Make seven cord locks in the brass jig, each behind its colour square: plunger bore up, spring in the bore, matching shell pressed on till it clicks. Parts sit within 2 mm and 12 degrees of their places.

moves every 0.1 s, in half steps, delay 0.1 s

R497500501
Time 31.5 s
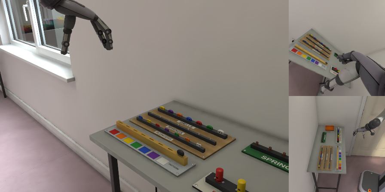C522 R467538414500600500592500540081t513490603i518589604m503590605r489590602e440488329

B503503503
B511510510
R501500504 B522520520
B532529529
B539536535
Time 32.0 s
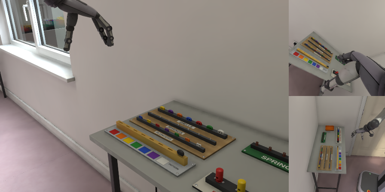C522 R468537429500600501590500545081t513490603i518589604m503590605r489590602e446488343

B543540539
B544541541
B543540540
B538536535
B531529529
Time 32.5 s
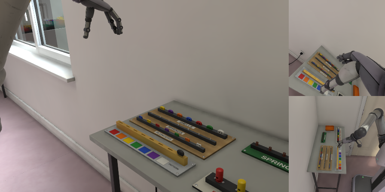C522 R469538472500600500582500557081t513490603i518589604m503590605r489590602e458489383

B521519520
B510509510
hold
hold
hold
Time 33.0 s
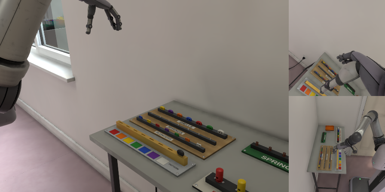C522 R467537482500600500580500560081t513490603i518589604m503590605r489590602e460488393

hold
hold
hold
hold
hold
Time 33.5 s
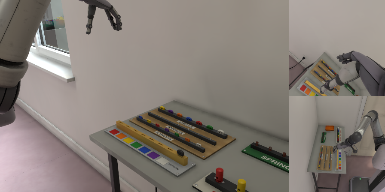C522 R467538482500600500580500560081t513490603i518589604m503590605r489590602e461489393

Rm500498500
Ri498500500m500483498r500489501
Ri496500500m500460486r500467495
Ri496500500m501452466r501448473
Ri497500500m502466461r502456458
Rm502486471r502478459
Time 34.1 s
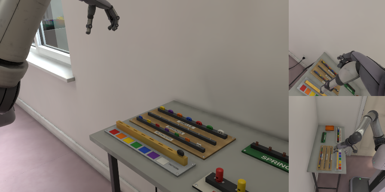C522 R467538482500600500580500560064t513490603i514589604m504543583r490545588e461489393

Rr501495477
Rr500500492
Rr500500498
R500502500
R507510500e513508501
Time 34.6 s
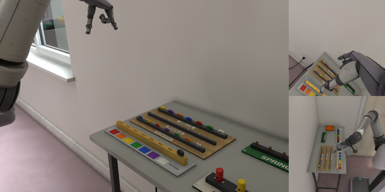C522 R467538482500600500580500560061t513489603i513589604m506537563r491534556e461489393

R519524500500498500500e531520500
R534542498499496502500e550536498
R548560495500494500500e567554495
R559576492500494500500e581572491
R568590488e588590487
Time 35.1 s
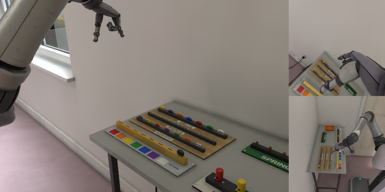C522 R475547481500600500578500562061t513489603i513589604m506537563r492534556e472497392

R572602483503496499500e588606480
R573612477506498499500e582616471
R571616469508502495500e571622462
R567616461506506494500e558622456
R560610457505508492500e544618452
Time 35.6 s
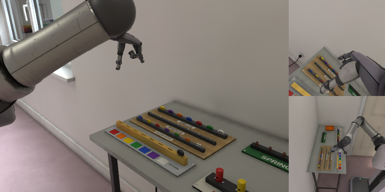C522 R491571476501600503578497562061t513489603i513589604m506537563r492534556e489521386

R550600454505508492500e530606448
R540586454505508492500e518592452
R531570458503506492500e510572454
R524552465501506494500e503552469
R514534478500504496500e501534475
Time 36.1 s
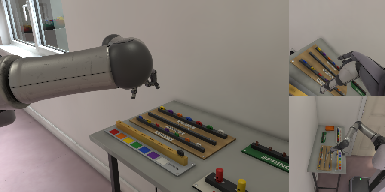C522 R501590466507600506581491558061t513489603i513589604m506537563r492534556e493540376

hold
hold
hold
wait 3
R497496501
hold
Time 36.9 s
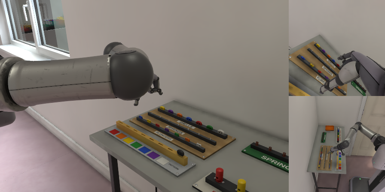C522 R501592466508600506581490557061t513489603i513589604m506537563r492534556e493542375

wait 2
Rt500503501i500497501
R499500502t500509500i499491499
R501502503t500511497i500489497
R502502504t500512492i500486488
R504504505t500512487i500489487
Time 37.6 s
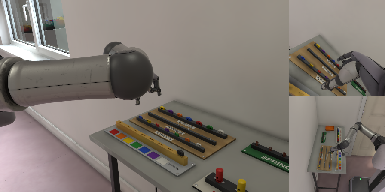C522 R501592466508600506581490557045t513500603i513578603m506537563r492534556e493542375

R504506505t500511490i500490491
R505510503t501511493i501490496
R505510503t501509497i502489499
R505512503t501512499i501488500
R504514505t501510500i501490501
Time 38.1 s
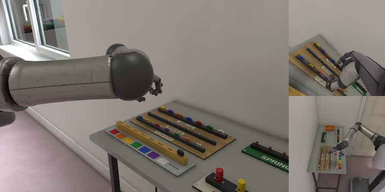C522 R503594466508600506581490557017t514517591i514558591m506537563r492534556e493543376

R502518504i500495500
R502520504t500504500i500496500
R505522503t500501500
R505524503t500496499i501496499m500500498r500500498
R505526503t500499500i500499500m499500500r500500499
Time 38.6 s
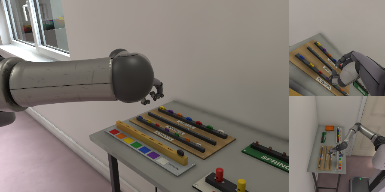C522 R504598467508600506581490557007t514525591i515551592m506537563r492534556e493545376

R502528504t500500499i500499499
R502530504t500503499i500498499m500500499r500500499
R504532505t500503500i500501500m501500500r500500501
R505534503t500502500i500499500m500500499r500501500
R505536503t500502501i500502501m500500501r500500501
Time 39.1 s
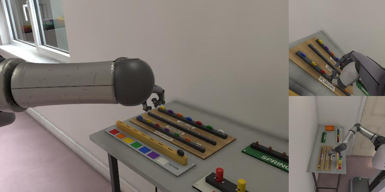C522 R506605468508600506581490557005t514526590i515550591m506537562r492534555e493547378

R503540502t500501500i500499500
R505540503t500501500i500501500e499526509
R502540504t500501500
R502536504
R505530503
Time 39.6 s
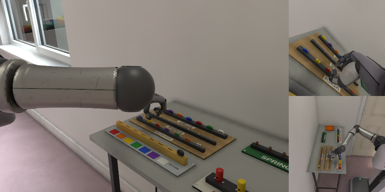C522 R507613468508600506581490557004t515527591i515551591m505537562r492534555e493552379

R507524504
hold
hold
R499500502
hold
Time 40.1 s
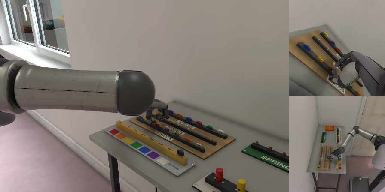C522 R508618469508600506581490557004t515528591i515551591m505537562r492534555e493553380

hold
R500508500500502500500
R500516500
R500518500
R497514501
R497508501
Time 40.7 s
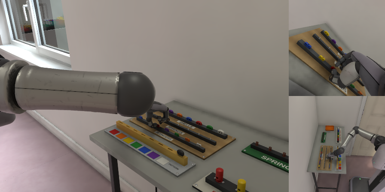C522 R509620469508600506582490557004t515528591i515551591m505537562r492534555e493554381

hold
hold
Rt500504500i500496501
Rt500505500
Ri500495500
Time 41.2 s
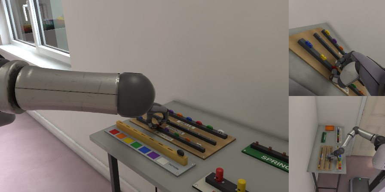C522 R508621469507600506582490557001t514529591i515548592m505537562r492534555e493555381

Rt500499499i501494499
Rt500501499i500498499
Rt500502498i500498499m500500498r500500498
Rm500500497
Rt500504498i500498499r500500497
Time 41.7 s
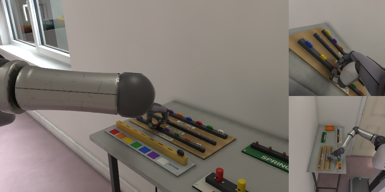C522 R508621469508600506582490557000t514529591i516544591m505537561r492534554e493555381

Rm500500497
Rr500500498
Rm500500498r500501498
Rt501502500m500500498
hold
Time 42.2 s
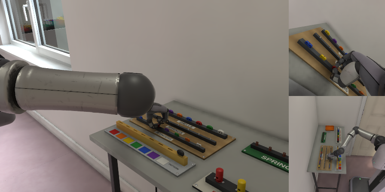C522 R508621469508600506582490557000t514531590i516544591m506537557r492535551e493555381

R497494501
R497486501
R494472501
R487462502
R472462504
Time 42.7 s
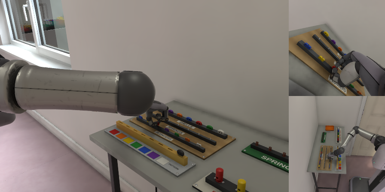C522 R508617469508600506582490557000t515531590i516544591m506537556r492535551e493553380

R453472508i500497499
R427484511e500506519
R406492515
R393496516
R392500515
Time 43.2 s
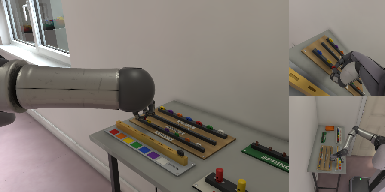C522 R493614471508600506582490557000t515531590i516544592m506537556r492535551e493553385

R406504515
R424508512
R448510508
R469512504
R485508502
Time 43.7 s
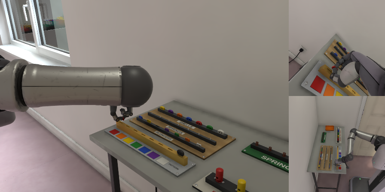C522 R477616473508600506582490556000t515531590i516544592m506537556r492535551e493555393

hold
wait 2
R500506500
R500510500
R500512500
R499508502
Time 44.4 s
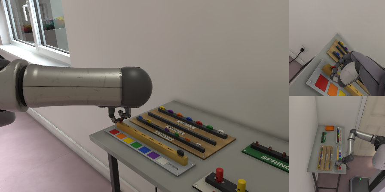C522 R477617473507600506582490557000t515531590i516544592m506537556r492535551e492556394

Re498512499
hold
hold
hold
Rt500502499
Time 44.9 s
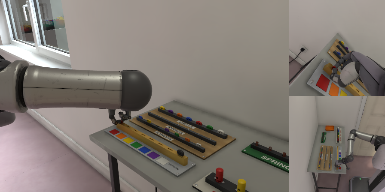C522 R477618473508600506582490557000t515531590i516544592m506537556r492535551e492557394

Rt500501500i500499500
Rt500499500i500501500
Rt500498500i500502500
Rt500496500i500504500
Rt500496500i499504500
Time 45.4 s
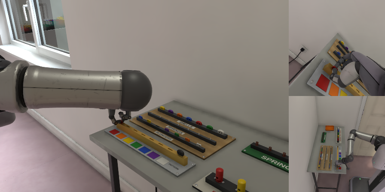C522 R477618473508600506582490557001t515529590i516547592m506537556r492535551e492557394

Rt500496500
hold
hold
R497494501
R500488500
R503482499t500501500i500502499m500500501r500500501
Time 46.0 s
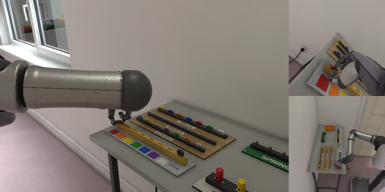C522 R477617473508600506582490557005t515526590i515549592m506537556r492535551e492557394

R508480495t500502500m500499503r500499503
R526484485i500502500r500499504
R546492472m500500504
R575496455m500501503r500500502
R596498444m500501503
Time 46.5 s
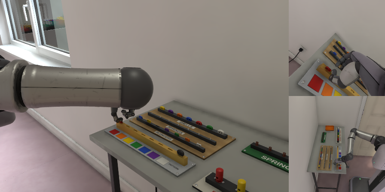C522 R483615470508600506582490557004t515527590i515551592m506536560r492534554e493554386

R610498437e495488402
R614500434
R614500434
R614498434
R614498434
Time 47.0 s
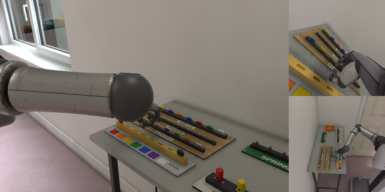C522 R507615457507600506582491557004t515527590i515551592m506537562r492534555e491551367

R610498437
R596502444e486498458
R577506456e489506472
R550512472e493510484
R528514485e497506493
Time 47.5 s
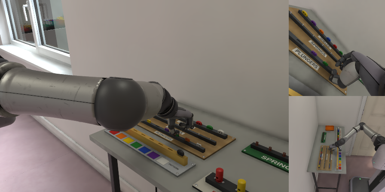C522 R528616444507600506582491557004t515527590i515551592m506537562r492534555e489550358

Re500502500
R502504497
hold
hold
hold
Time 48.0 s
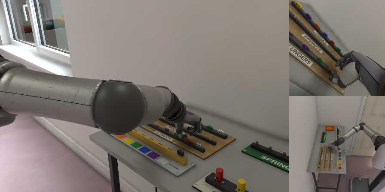C522 R530617443507600506582490557004t515527590i515551592m506537562r492534555e489551358

R499508502
R499518502
R497520501
R497516501
hold
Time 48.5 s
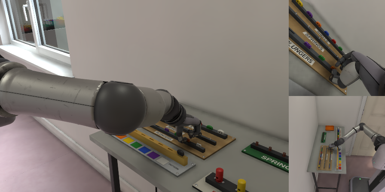C522 R530620443507600506582490557004t515527590i515551592m506537562r492534555e489551359

hold
R499500502
Rt500504500i500496500
Ri500495500
Rt500504500
Rt500503500i501495500
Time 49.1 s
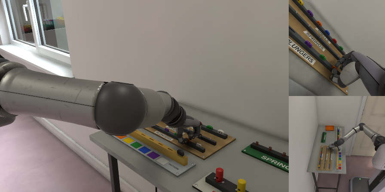C522 R531621443508600506582490557000t515531590i515547592m506537562r492534555e489552359

Rt500503500i501495499
Rt500499500i500499500
Rt500501498i500498498m500500499r500500499
Rm500500497r500500498
Rt501503499i501497499
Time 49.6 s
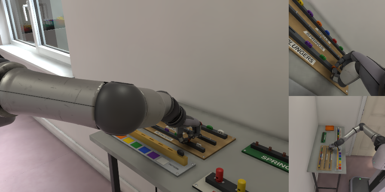C522 R531621443507600506582490557000t515531590i516545591m506537562r492534555e489552359

Rm500500497r500500498
Rm500500497r500500498
Rt500503499i500498499r500500498
hold
hold
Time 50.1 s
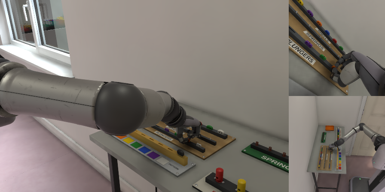C522 R531621443507600506582490557000t515532590i516544592m506537557r492534552e489552359

R497492501m500500499r500501499
R497484501
R494472501
R490462505
R474464512
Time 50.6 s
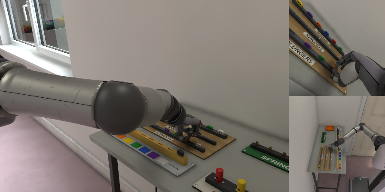C522 R530617443508600506582490556000t514532590i516545592m506537556r492535550e489550358

R456472522
R432484533
R414492543
R401496549e510512532
R397498549e512512541
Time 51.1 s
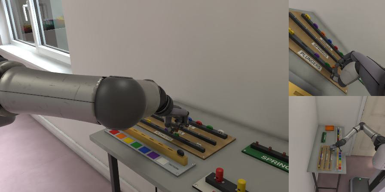C522 R518614449508600506582490557000t514532590i516545592m506537556r492535550e490550362

R397500549e513512551
R397500549e513512558
R396500550
R398500550
R413502542
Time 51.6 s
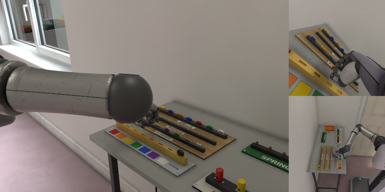C522 R496614459508600506582490556000t514532590i516545592m506537556r492535550e493552374

R429506534
R451510521
R471512513
R487510506
hold
